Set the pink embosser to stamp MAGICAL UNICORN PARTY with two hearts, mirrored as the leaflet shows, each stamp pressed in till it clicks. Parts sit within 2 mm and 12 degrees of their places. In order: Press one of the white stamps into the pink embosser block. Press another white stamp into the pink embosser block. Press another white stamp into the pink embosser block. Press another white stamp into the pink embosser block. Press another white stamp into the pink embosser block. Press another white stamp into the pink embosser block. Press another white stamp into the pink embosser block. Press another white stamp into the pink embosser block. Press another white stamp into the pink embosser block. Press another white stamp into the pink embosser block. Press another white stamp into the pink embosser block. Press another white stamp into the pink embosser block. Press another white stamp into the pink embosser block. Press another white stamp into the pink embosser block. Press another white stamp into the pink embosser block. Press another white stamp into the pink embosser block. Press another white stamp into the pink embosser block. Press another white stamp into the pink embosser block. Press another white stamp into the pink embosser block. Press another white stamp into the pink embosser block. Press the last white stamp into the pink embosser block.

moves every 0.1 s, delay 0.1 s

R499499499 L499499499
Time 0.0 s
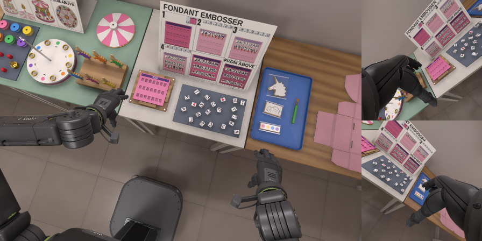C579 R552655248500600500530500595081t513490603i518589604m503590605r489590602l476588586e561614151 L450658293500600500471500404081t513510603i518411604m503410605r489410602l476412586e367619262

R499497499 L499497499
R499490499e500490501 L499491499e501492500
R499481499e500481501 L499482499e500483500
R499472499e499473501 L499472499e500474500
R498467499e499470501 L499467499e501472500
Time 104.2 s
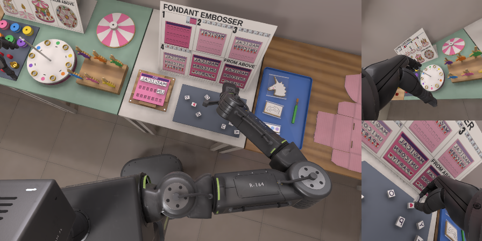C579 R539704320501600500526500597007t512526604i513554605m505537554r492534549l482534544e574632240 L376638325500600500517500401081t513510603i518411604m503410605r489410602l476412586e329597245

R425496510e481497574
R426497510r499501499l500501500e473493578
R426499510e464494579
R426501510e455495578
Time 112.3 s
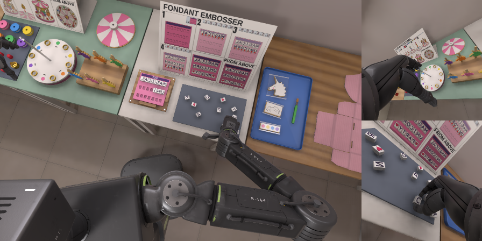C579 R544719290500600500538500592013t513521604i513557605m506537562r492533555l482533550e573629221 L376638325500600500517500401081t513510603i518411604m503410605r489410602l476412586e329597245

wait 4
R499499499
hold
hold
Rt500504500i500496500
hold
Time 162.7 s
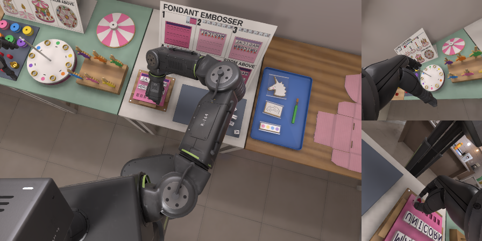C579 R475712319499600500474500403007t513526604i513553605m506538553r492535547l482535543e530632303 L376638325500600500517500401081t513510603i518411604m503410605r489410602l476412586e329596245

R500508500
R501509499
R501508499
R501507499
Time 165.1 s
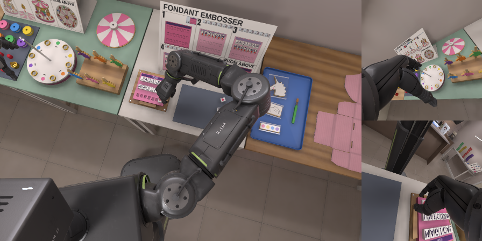C579 R487708317504600497427501431012t513522604i513557605m506537558r492534552l482533547e547629292 L376638325500600500517500401081t513510603i518411604m503410605r489410602l476412586e329596245

R536496493496550499500m499500502
R537497493496549499500r500500502l500500501
R537497493496549500500m500500502r500500502l500500501
R537498493496549501500m500500502
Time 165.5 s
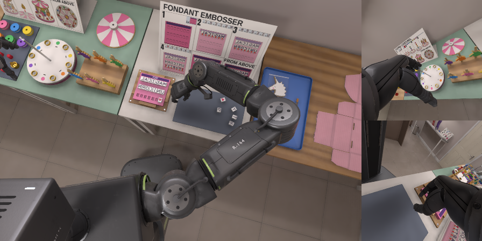C579 R499706315502600491402501482012t513522604i513557605m505537560r492534554l482533549e562629275 L376638325500600500517500401081t513510603i518411604m503410605r489410602l476412586e329597245

R537499493496550501500
R537500493496550502500
R537500492496550502500m500500501
R537501492496549503500
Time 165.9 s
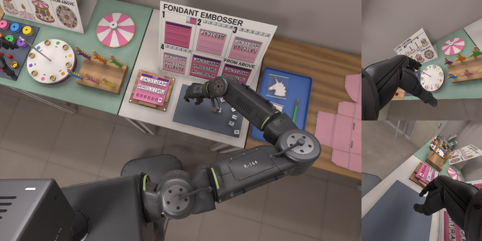C579 R512706313495599487408500538012t513522604i513557605m505537561r492534555l482533550e571631255 L376638325500600500517500401081t513510603i518411604m503410605r489410602l476412586e329597245

R536501492497548503500
R535502492498546503500e502504454
R532503493498544503500
R529503493499541503500
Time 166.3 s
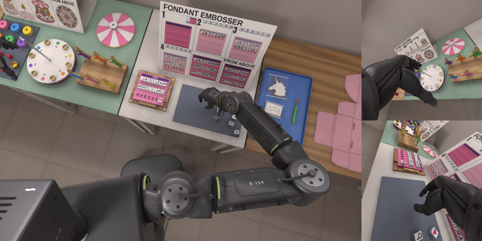C579 R524707311485598489442500581012t513522604i513557605m505537562r492534555l482533550e574632238 L376638325500600500517500401081t513510603i518411604m503410605r489410602l476412586e329596245

R528504493499539503500
R527506493500537503500e496511470
R527510493500537503500
R525514494501536503500e494521475
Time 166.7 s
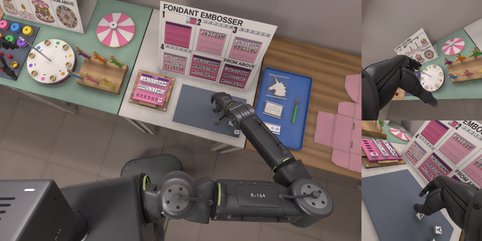C579 R533708310478597496484501599012t513522604i513557605m505537562r492534555l482533550e573633227 L376638325500600500517500401081t513510603i518411604m503410605r489410602l476412586e329596245

R518514495501527502500e496514486
R510512497e499505497
R504508498e500501503
R501504499500501500500e501498503
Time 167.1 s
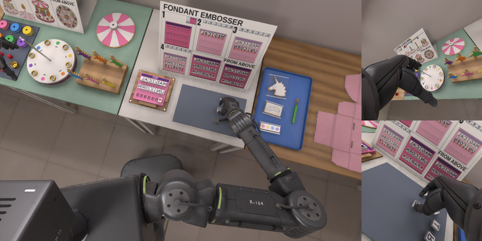C579 R540713308475597505517500599012t513522604i513557605m505537562r492534555l482533550e572638220 L376638325500600500517500401081t513510603i518411604m503410605r489410602l476412586e329596245

Re500500501
hold
hold
hold
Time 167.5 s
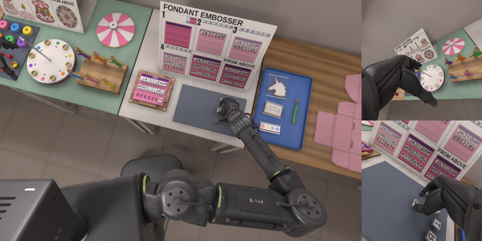C579 R540714308475597505518500598012t513522604i513557605m505537562r492534555l482533550e572638221 L376638325500600500517500401081t513510603i518411604m503410605r489410602l476412586e329596245

R500504499
R500509498e501500505
R500512498e502498508
R500512498500500500500e502497510
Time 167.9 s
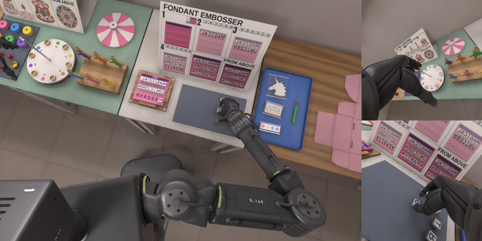C579 R540715308475597505518500598012t513522604i513557605m505537562r492534555l482533550e572638221 L376638325500600500517500401081t513510603i518411604m503410605r489410602l476412586e329596245

R500509499
R500506499
hold
hold
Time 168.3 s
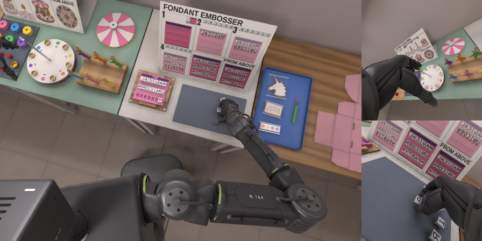C579 R540719308475597505518500598012t513522604i513557605m505537562r492534555l482533550e573637224 L376638325500600500517500401081t513510603i518411604m503410605r489410602l476412586e329596245

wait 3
R499500499
hold
R499499499
R499499499
hold
hold
Rt500501500i500499500
Rt500504500i500497500
hold
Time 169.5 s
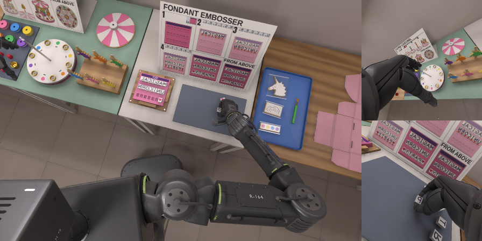C579 R540719308475597505518500598012t513523604i513557605m505537562r492534555l482533550e573638224 L376638325500600500517500401081t513510603i518411604m503410605r489410602l476412586e329596245

Ri500497500
Rt500499500i499500500
Rt501504499i501495499m500500499r500500499l500500499
Rt501510497i502490497m500500497r500500497l500500498
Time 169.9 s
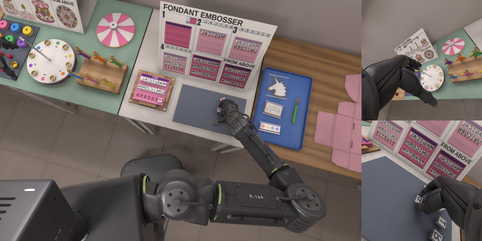C579 R540719308475597505518500598009t513524604i513555605m505537562r492534555l482533550e573638224 L376638325500600500517500401081t513510603i518411604m503410605r489410602l476412586e329596245

Rt501512496i502488496
Rm500500497l501500498
R500496499t501512497i501489497m500500497r500500498l501501498e501495502
R499492499r500500498e501492503
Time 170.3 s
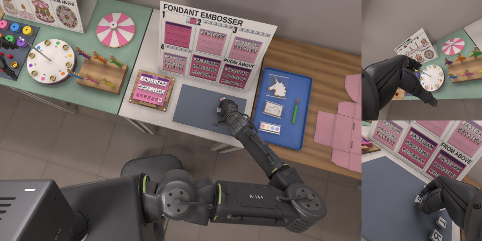C579 R540719308475597505518500598007t513526604i513553605m505537559r492534553l482533548e573638224 L376638325500600500517500401081t513510603i518411604m503410605r489410602l476412586e329596245

R498484499m500500497r500500498l500500498e502485501
R493476501e501488498
R477470505500501500500m500500498r500500498l500500498e501493504
R458468510500502500500m500500498r500500498e502496518
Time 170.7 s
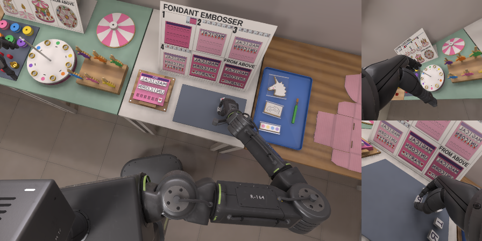C579 R540715308475597505518500598007t513526604i513554605m505537556r492534551l482533546e573634224 L376638325500600500517500401081t513510603i518411604m503410605r489410602l476412586e329596245

R442472513e503494539
R435479515500502500500e502493557
R430486515500502500500i502488496m500501499r500501499l500501499e498495570
R428491514500502501500
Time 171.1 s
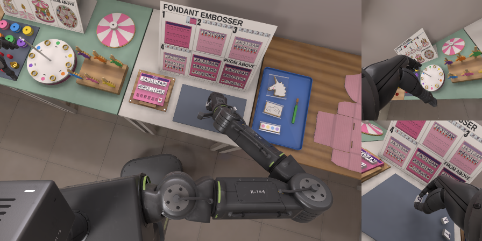C579 R524706312475597505520500598007t513526604i513554605m506537554r492534549l482534544e574632234 L376638325500600500517500401081t513510603i518411604m503410605r489410602l476412586e329596245

R427495512500502501500
R428498511
R428501510501502500500m500500499r499501499l500501499
R428504509501502500500e452505587
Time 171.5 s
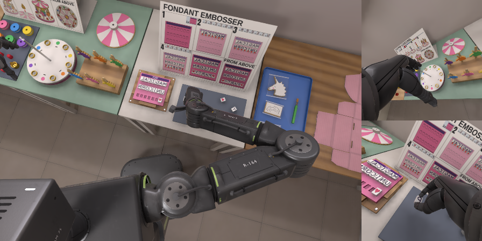C579 R500704317475597505522501597007t513526604i513554605m506538553r492535548l482535544e569632261 L376638325500600500517500401081t513510603i518411604m503410605r489410602l476412586e329596245

R433508507
R441512506500502500500
R457516503
R473517501
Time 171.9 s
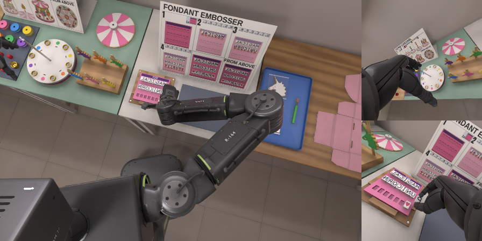C579 R478706320475597506525500597007t513526604i513554605m506538552r491535547l482535543e553635287 L376638325500600500517500401081t513510603i518411604m503410605r489410602l476412586e329596245

R487515500
R496510499
R500505499
hold
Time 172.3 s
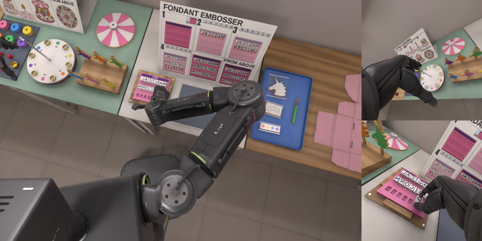C579 R471712320475597506525500597007t513526604i513554605m506538552r491535547l482535543e545639293 L376638325500600500517500401081t513510603i518411604m503410605r489410602l476412586e329596245

hold
hold
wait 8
R501502499501500501500
R502505499
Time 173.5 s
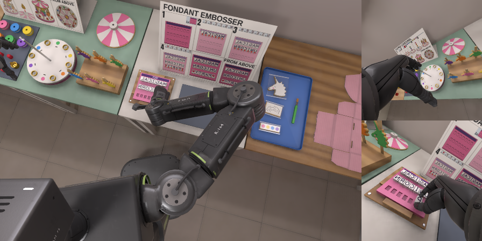C579 R471712320475597506525500597007t513526604i513554605m506538552r491535547l482535543e545639293 L376638325500600500517500401081t513510603i518411604m503410605r489410602l476412586e329596245

R502508499501500501500
R502509499501500501500
R501508499
R500508499
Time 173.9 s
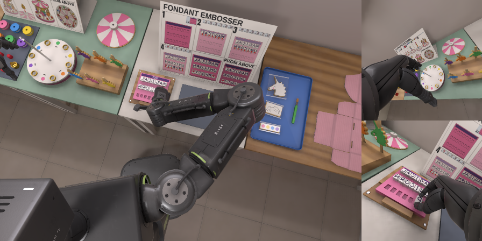C579 R471714320474596507525500597007t513526604i513554605m506538552r491535547l482535543e546641292 L376638325500600500517500401081t513510603i518411604m503410605r489410602l476412586e329596245

R500506499
R500506499e497500503
hold
hold
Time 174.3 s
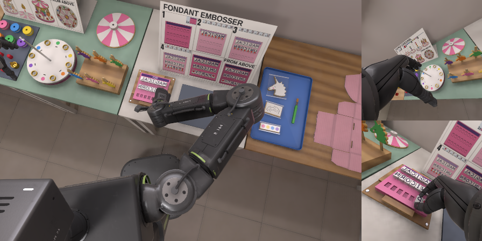C579 R471716320474596508525499597007t513526604i513553605m506538552r491535547l482535543e545642292 L376638325500600500517500401081t513510603i518411604m503410605r489410602l476412586e329596245

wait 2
Rt501506499i501495499
R501500499t500501500i500500501
Rt500499500i500501500
R500498499t500498500i500501500
R500496500i500501499
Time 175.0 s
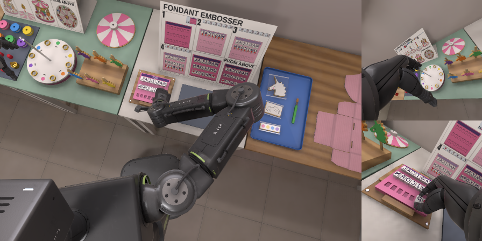C579 R471717320474596508525499597009t513524604i513555605m506538552r491535547l482535543e545641293 L376638325500600500517500401081t513510603i518411604m503410605r489410602l476412586e329596245

R501491499500499500500
R508484496500495499500
R517477492500490497500i500499500
R533476486499481494500t500499500i500500501m500499504r500498502l500500502
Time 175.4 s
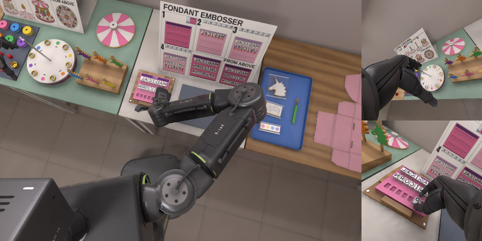C579 R473713320474596507523499597011t513523604i513556604m506538552r491535547l482535543e546640292 L376638325500600500517500401081t513510603i518411604m503410605r489410602l476412586e329596245

R545479481499473492500i500501501m500498506r500499505l500498504
R551485478499470491500m500498506r500500504l501497504e551485429
R549490477500470491500m500500505r500500503l501498504e545494423
R544493479501473492500t500499500m500501504r500500502l500500502
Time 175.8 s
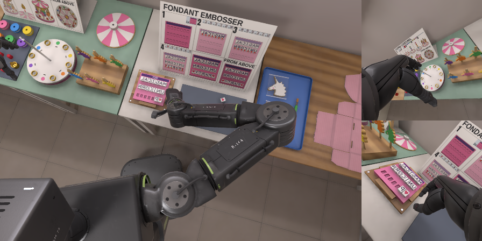C579 R487707314482598499494500600011t513522604i513557605m506535558r491534551l482533547e561633276 L376638325500600500517500401081t513510603i518411604m503410605r489410602l476412586e329596245

R540495482502475493500l500500502
R536496484502478494500r500500502
R534497485502479494500m500500501
R532498485502480494500r500500502l500500501
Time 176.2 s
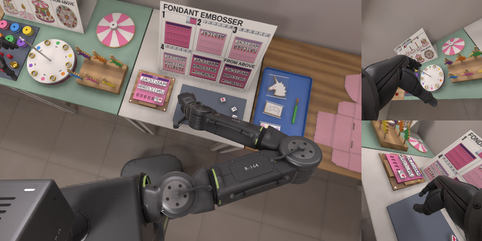C579 R501706308491600497467500594012t513522604i513557606m506537561r491534554l482533549e571632253 L376638325500600500517500401081t513510603i518411604m503410605r489410602l476412586e329596245

R531498485503481495500
R531499486503481495500e503495462
R531499486503482495500
R530500486503482495500
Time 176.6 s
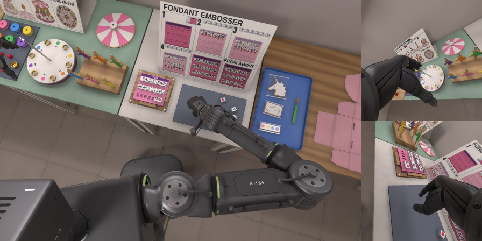C579 R511705304497600499447499585012t513522604i513557606m506536562r491534555l482533550e574630239 L376638325500600500517500401081t513510603i518411604m503410605r489410602l476412586e329596245

R529500486503482495500
R528500486504482496500
R528500486504482496500
R529500486504483496500
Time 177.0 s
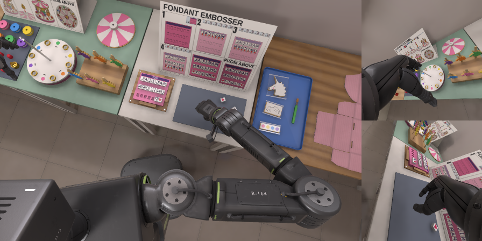C579 R522705299502600503429499570012t513522604i513557606m506536562r491534555l482533550e574625228 L376638325500600500517500401081t513510603i518411604m503410605r489410602l476412586e329596245

R529501486504483496500
R530501485504482496500
R532502484505480496500
R535502483506478496500
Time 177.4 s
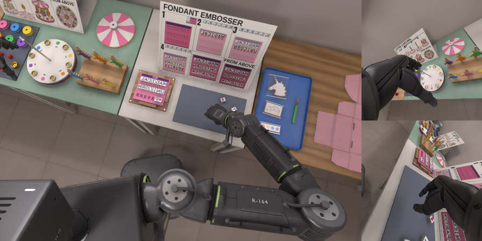C579 R531706295505600508418500557012t513522604i513557606m506536562r491534555l482533550e573623223 L376638325500600500517500401081t513510603i518411604m503410605r489410602l476412586e329596245

R539503481507477497500e495515473
R543505479507474497500
R545508477508472497500
R545514477508472497500
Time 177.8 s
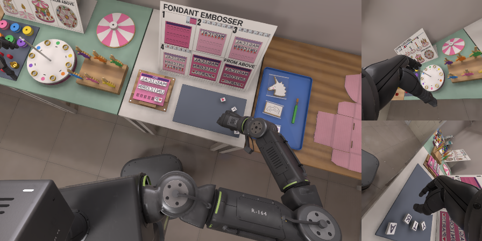C579 R545707290505598517406499533012t513522604i513557606m506536562r491534555l482533550e571626214 L376638325500600500517500401081t513510603i518411604m503410605r489410602l476412586e329596245

R542519479508474498500
R530518485505482499500
R516515491503490499500
R506508496
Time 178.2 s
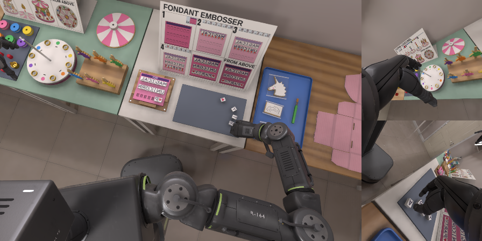C579 R557712284500597526400499507012t513522604i513557606m506536562r491534555l482533550e570632211 L376638325500600500517500401081t513510603i518411604m503410605r489410602l476412586e329596245

R501504498
hold
hold
hold
hold
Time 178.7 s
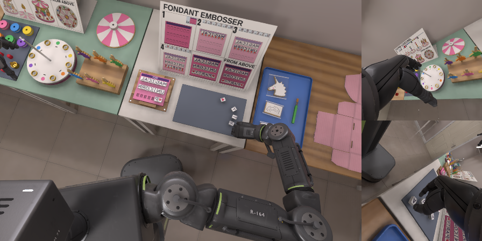C579 R558714283501597526400500505012t513522604i513557606m506536562r491534555l482533550e571633212 L376638325500600500517500401081t513510603i518411604m503410605r489410602l476412586e329596245

hold
R499499499
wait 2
R499504500500499500500
R499508500
R499511500
R499510500
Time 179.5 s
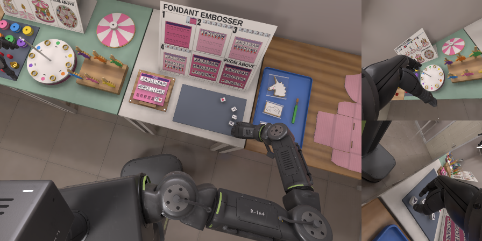C579 R558715284501597526400500504012t513522604i513557606m506536562r491534555l482533550e571633213 L376638325500600500517500401081t513510603i518411604m503410605r489410602l476412586e329596245

R499508499
R499505499500500499500
hold
hold
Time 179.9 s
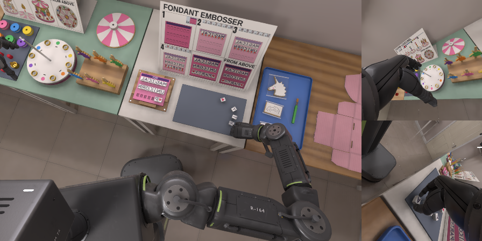C579 R558719284501597526400500504012t513522604i513557606m506536562r491534555l482533550e571634215 L376638325500600500517500401081t513510603i518411604m503410605r489410602l476412586e329596245

hold
Rt500503500i500497500
Rt500505500i500495500
Ri500495500
